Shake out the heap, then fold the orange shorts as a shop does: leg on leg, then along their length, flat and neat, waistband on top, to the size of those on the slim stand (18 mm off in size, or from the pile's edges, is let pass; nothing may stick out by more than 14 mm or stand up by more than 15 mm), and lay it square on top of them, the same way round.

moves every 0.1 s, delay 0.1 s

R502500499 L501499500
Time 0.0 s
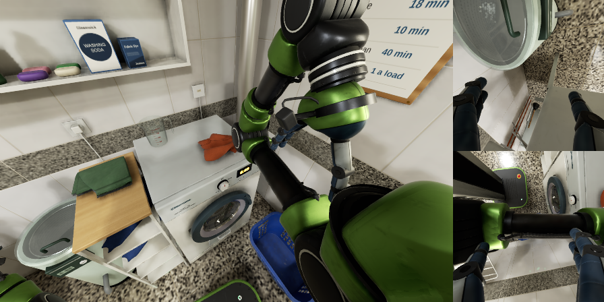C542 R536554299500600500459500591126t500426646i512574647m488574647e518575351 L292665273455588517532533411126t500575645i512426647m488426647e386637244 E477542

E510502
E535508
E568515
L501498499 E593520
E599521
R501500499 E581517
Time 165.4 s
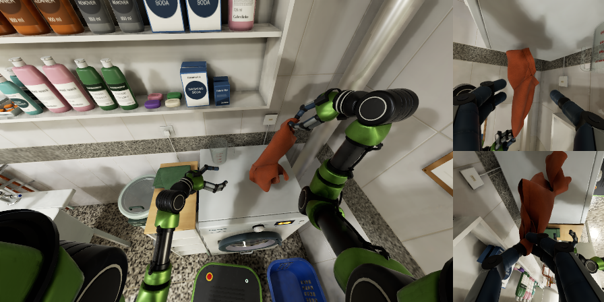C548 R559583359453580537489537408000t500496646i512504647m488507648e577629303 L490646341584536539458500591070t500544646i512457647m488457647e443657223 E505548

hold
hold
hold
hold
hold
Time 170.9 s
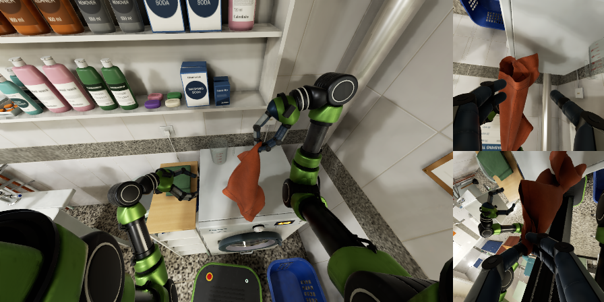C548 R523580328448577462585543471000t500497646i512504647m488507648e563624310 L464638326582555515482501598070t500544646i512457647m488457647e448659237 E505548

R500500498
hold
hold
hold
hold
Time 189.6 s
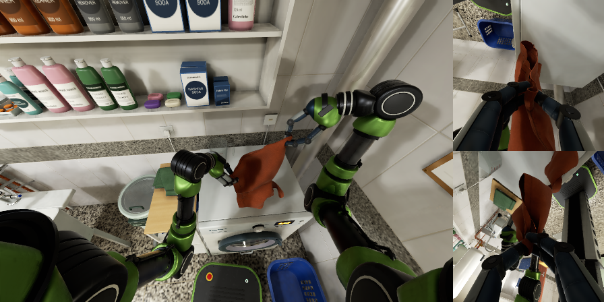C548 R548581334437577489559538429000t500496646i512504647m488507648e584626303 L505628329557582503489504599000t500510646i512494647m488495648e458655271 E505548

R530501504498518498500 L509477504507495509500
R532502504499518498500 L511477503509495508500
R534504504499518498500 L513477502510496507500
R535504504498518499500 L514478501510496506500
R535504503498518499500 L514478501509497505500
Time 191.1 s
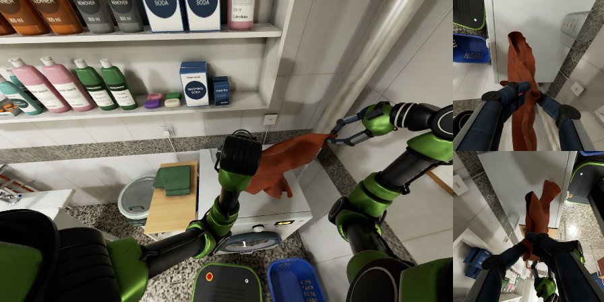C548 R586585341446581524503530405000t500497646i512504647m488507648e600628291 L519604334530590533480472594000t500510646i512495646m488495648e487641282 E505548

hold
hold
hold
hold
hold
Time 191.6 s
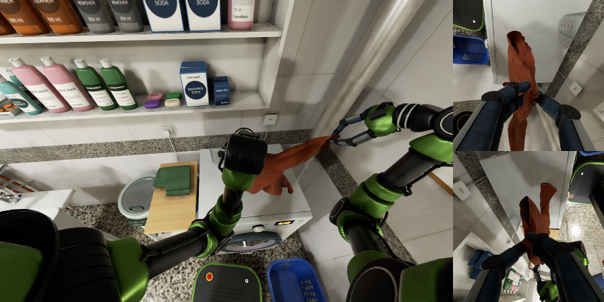C548 R588586341446581525501530404000t500497646i512504647m488507648e600628290 L520603334528590534480471594000t500510646i512495646m488495648e488640282 E505548

hold
R498498499
hold
hold
R498499499
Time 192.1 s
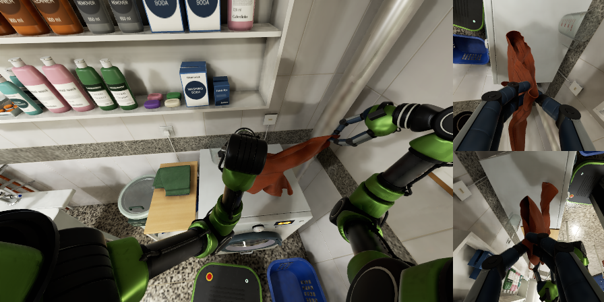C548 R587586341446581525501530405000t500497646i512504647m488507648e600627291 L520603334528590534480471594000t500510646i512495646m488495648e488640282 E505548

hold
hold
hold
hold
hold
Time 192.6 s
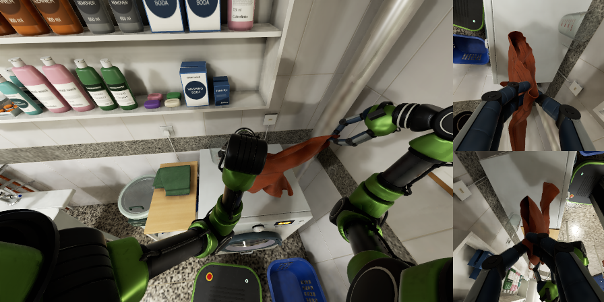C548 R587586341446581525501530405000t500497646i512504647m488507648e600628291 L520603334528590534480471594000t500510646i512495646m488495648e488640282 E505548

hold
hold
hold
hold
hold
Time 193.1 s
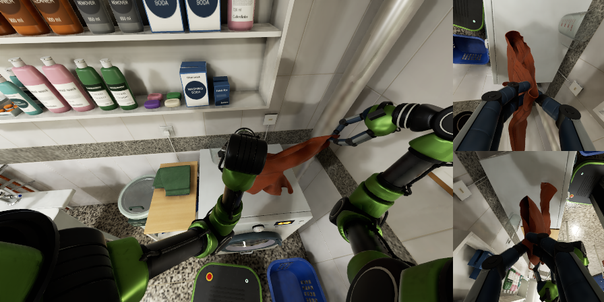C548 R587586341446581525501530405000t500497646i512504647m488507648e600628291 L520603334528590534480471594000t500510646i512495646m488495648e488640282 E505548

hold
hold
hold
hold
hold
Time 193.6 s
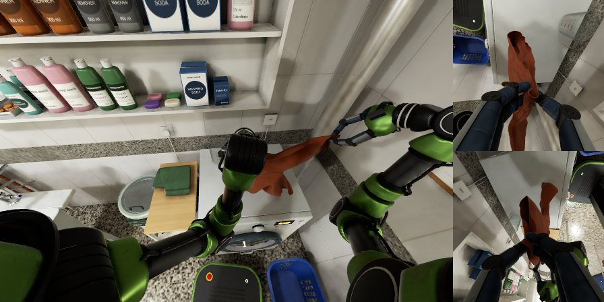C548 R587586341446581525501530405000t500497646i512504647m488507648e600628291 L520603334528590534480471594000t500510646i512495646m488495648e488640282 E505548

hold
hold
hold
hold
hold
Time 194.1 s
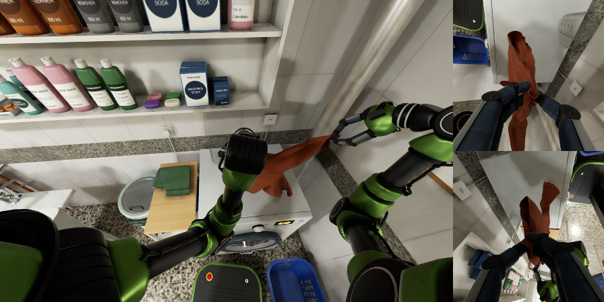C548 R587586341446581525501530405000t500497646i512504647m488507648e600628291 L520603334528590534480471594000t500510646i512495646m488495648e488640282 E505548

hold
hold
hold
hold
hold
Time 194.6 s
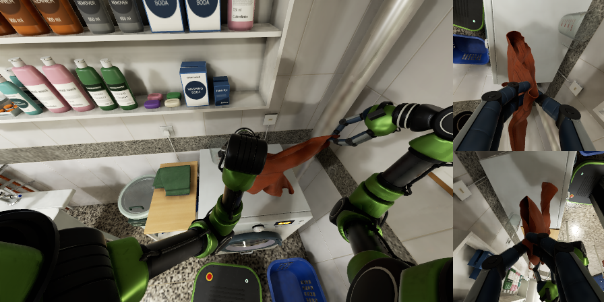C548 R587586341446581525501530405000t500497646i512504647m488507648e600628291 L520603334528590534480471594000t500510646i512495646m488495648e488640282 E505548

hold
hold
hold
hold
hold
hold
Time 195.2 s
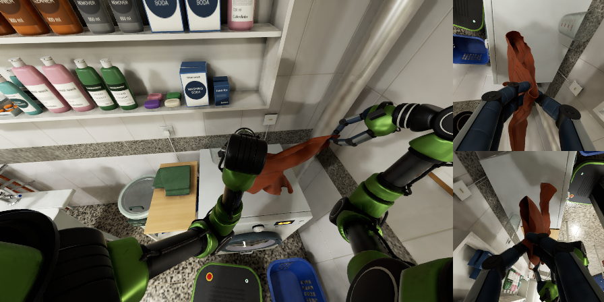C548 R587586341446581525501530405000t500497646i512504647m488507648e600628291 L520603334528590534480471594000t500510646i512495646m488495648e488640282 E505548

hold
hold
hold
hold
hold
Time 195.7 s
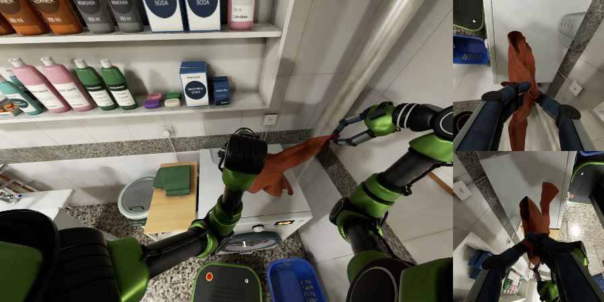C548 R587586341446581525501530405000t500497646i512504647m488507648e600628291 L520603334528590534480471594000t500510646i512495646m488495648e488640282 E505548

hold
hold
hold
hold
hold
hold
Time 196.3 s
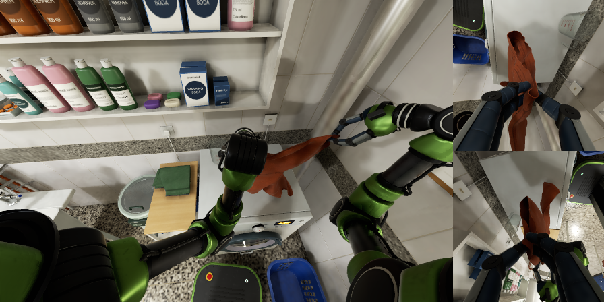C548 R587586341446581525501530405000t500497646i512504647m488507648e600628291 L520603334528590534480471594000t500510646i512495646m488495648e488640282 E505548

hold
hold
hold
hold
hold
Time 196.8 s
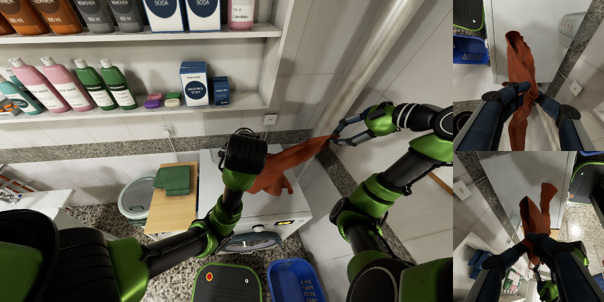C548 R587586341446581525501530405000t500497646i512504647m488507648e600628291 L520603334528590534480471594000t500510646i512495646m488495648e488640282 E505548

hold
hold
hold
hold
hold
hold
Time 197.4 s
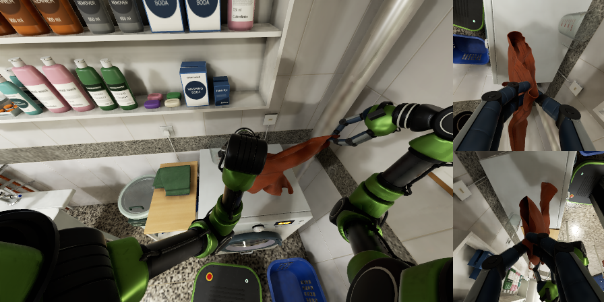C548 R587586341446581525501530405000t500497646i512504647m488507648e600628291 L520603334528590534480471594000t500510646i512495646m488495648e488640282 E505548

hold
hold
hold
hold
hold
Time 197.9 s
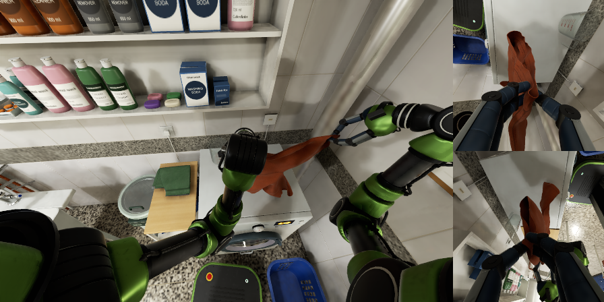C548 R587586341446581525501530405000t500497646i512504647m488507648e600628291 L520603334528590534480471594000t500510646i512495646m488495648e488640282 E505548

hold
R508506491500501501500 L507502491
R519513483500502501500 L516505483
R528519476499502502500 L525508476499500500500
R532520472499502502500 L529509472
R533521471499502502500 L530509472
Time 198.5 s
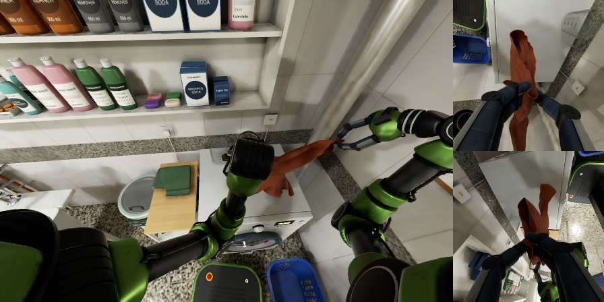C548 R593590337446580525499529404000t500497646i512504647m488507648e603631283 L525605330528590533480471594000t500510646i512495646m488495648e491641277 E505548

R532522472499502501500 L529509472
R532522473499502501500 L528509473499501500500
R532522473499502501500 L528509473
R532522473499502502500 L528509473
R530523475499502502500 L527510474499500500500
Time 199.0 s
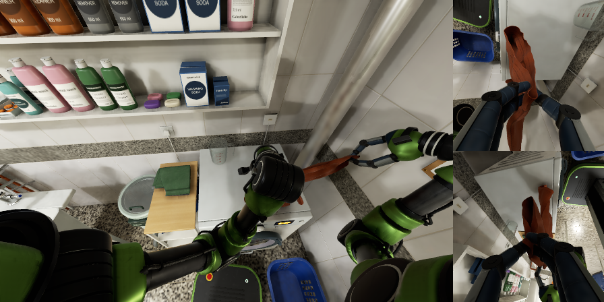C548 R605597328445579526496528404000t500497646i512504647m488507648e605635275 L536608321528590532481472594000t500510646i512495646m488495648e493642270 E505548

R519525488497504501500 L518515482498499500500
R506528505496506501500 L508520492497498501500
R494530519495507500500 L498525501497498501500
R488531526494508500500 L493528506497498501500
R486531528494509500500 L492529508497497501500
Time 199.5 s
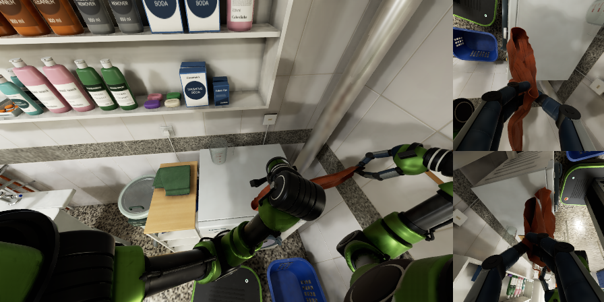C548 R611609327444579526489524404000t500497646i512504647m488507648e600641269 L542615316526592530479475595000t500510646i512495646m488495648e491645266 E505548

R487531527494510501500 L493529507497497501500
R488531527494510501500 L494528506497497502500
R488531526494509501500 L493529506497497502500
R488531527495508500500 L493529506497497502500
R487532528495508500500 L492529506497497502500
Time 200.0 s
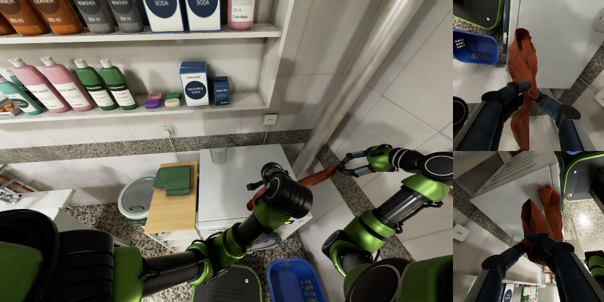C548 R607621338446580526478516404000t500497646i512504647m488507648e591646270 L540627318523593527476478595000t500510646i512495647m488495648e484649264 E505548

R487531528495509500500 L492529507497497501500
R487531528495509500500 L492529508497497501500
R487529527496508498500 L491527511497497501500
R486528526497506495500 L490526515498498502500
R485527526498505494500 L488524520498497502500
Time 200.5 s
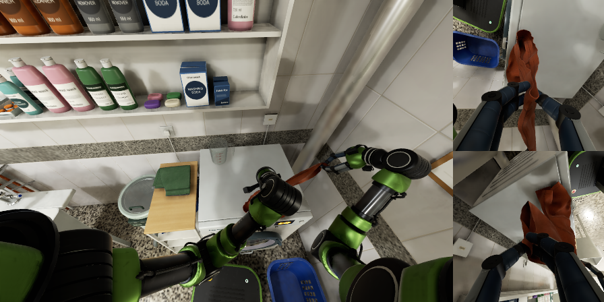C548 R603633349449582526468509406000t500497646i512504647m488507648e583649271 L537638322521595524473482595000t500510646i512495647m488495648e478651264 E505548

R484526527498505493500 L487524521498497502500
R484526527499505493500 L487523523498497502500
R484526527499505493500 L487523522498497502500
R484526526499504492500 L487523522498497502500
R484526526499504492500 L487524522498497501500
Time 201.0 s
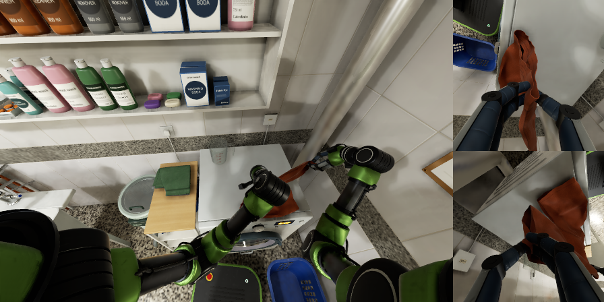C548 R597644359458587527463510408000t500497646i512504647m488507648e576650271 L533648330517596522470484594000t500510646i512495647m488495648e474653265 E505548

R484526526499503492500 L487524522498497501500
R484525527500503492500 L487523523498497501500
R484525527500503492500 L487523523498497502500
R485525527500503492500 L488523523498497502500
R485526528500502492500 L487524524498497502500
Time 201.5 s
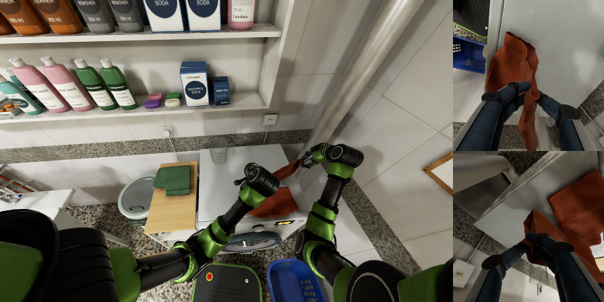C548 R592654370468591527460513409000t500497646i512504647m488507648e571651272 L528657339514597519467487593000t500510646i512495647m488495648e471653267 E505548

R485526529499500492500 L487523525498497502500
R484526529499499492500 L487523527498496502500
R484525530499498493500 L487523528498496502500
R484526530499498493500 L487523528498496502500
R485526530499498493500 L486523528498496502500
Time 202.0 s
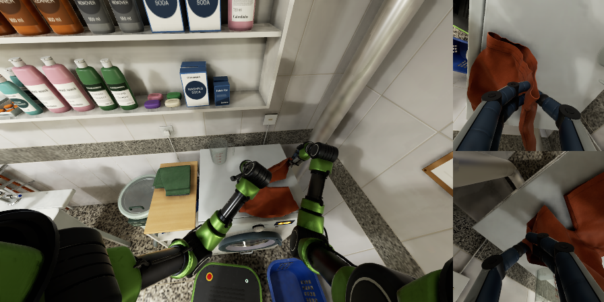C548 R587664380476594526461515409000t500497646i512504647m488507648e568650275 L524665348511598516463489592000t500510646i512495647m488495648e470653269 E505548

R485525530499498492500 L487524528498497502500
R485525529499498492500 L487524528498497502500
R485525529499498492500 L487523528498497502500
R485525529499498492500 L487523528497496502500
R484526530499497492500 L487523528498496502500
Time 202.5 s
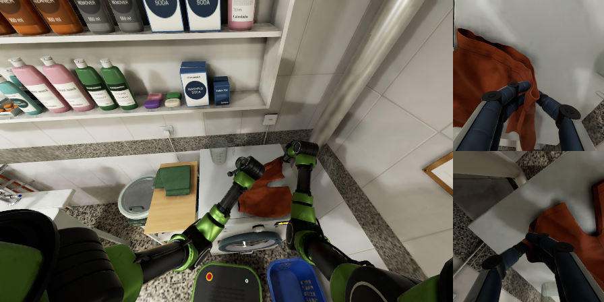C548 R581675393486596523466517408000t500497646i512504646m488507648e565647283 L519676360507599513459491591000t500509646i512495647m488495648e470651275 E505548

R485525530500497493500 L487523527498496502500
R486522528500497494500 L487521526498497501500
R488518525500498496500 L488518524499498501500
R489515523500498497500 L489515524499498501500
R489514522499498498500 L490514523
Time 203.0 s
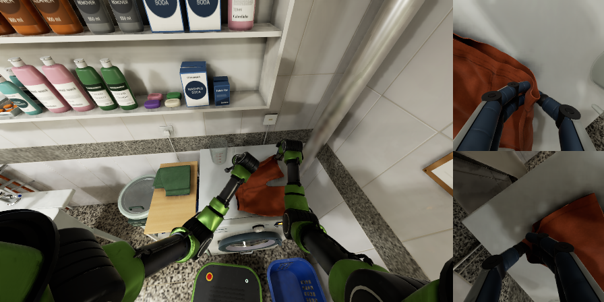C548 R577684404492597521471518406000t500497646i512504646m488507648e563642291 L514684371504599510455493589000t500509646i512495647m488495648e471648281 E505548

R489514522499497498500 L490513523499498501500
R489514522499497498500 L490514523
R490514522500497498500 L490514522499498501500
R491512521500497498500 L490513521
R493508515 L493510515
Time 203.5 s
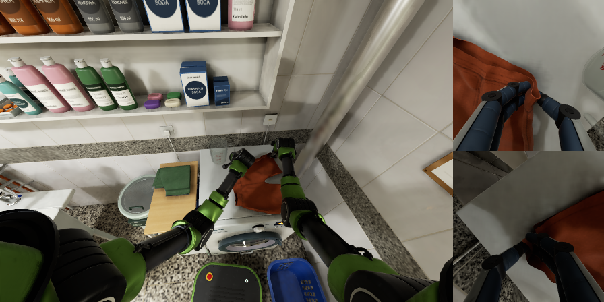C548 R573690413494598520474518405000t500497646i512504646m488507648e562635300 L511690380502600508453494588000t500509646i512495647m488495648e472645287 E505548

R495504508
hold
L498499500
hold
hold
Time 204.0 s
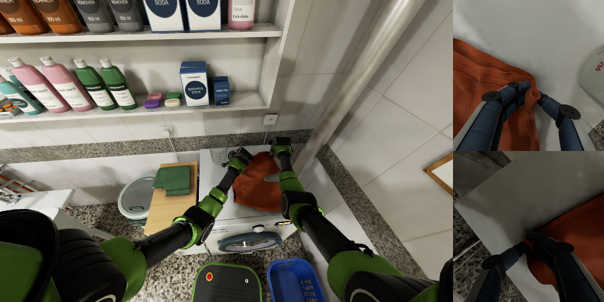C548 R571692416495598520476518405000t500497646i512504646m488507648e561632302 L510692383502600508453494588000t500509646i512495647m488495648e472644289 E505548

hold
hold
R500499500
hold
L499500500
hold
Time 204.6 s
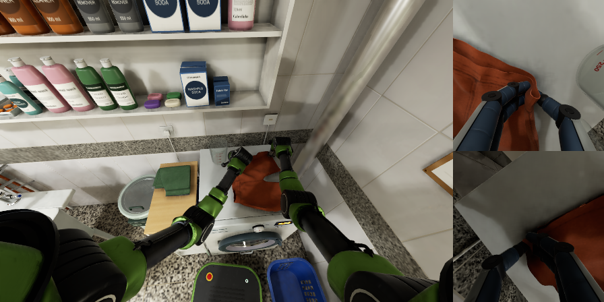C548 R572692417495598520476518405000t500497646i512504646m488507648e561632303 L509692383502600508453494588000t500509646i512495647m488495648e472644289 E505548

hold
L499499499
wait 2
R499489498 L500494498501501500500
R500479496501501500500 L500490497502502501500
R500470494502501500500 L500486496503504501500
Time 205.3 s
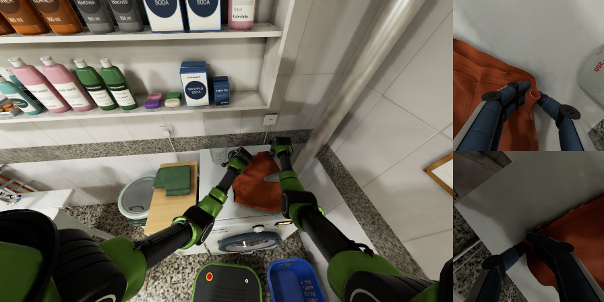C548 R572691416495598520476518405000t500497646i512504646m488507648e561632302 L509692383502600509453493588000t500509646i512495647m488495648e472644288 E505548

R500466491 L499485495503504501500
R501465487502501500500 L499484493504505501500
R501466484502501500500 L500484492504505501500
R502467482502502500500 L500485490504505501500
R502468479 L500486488503504501500
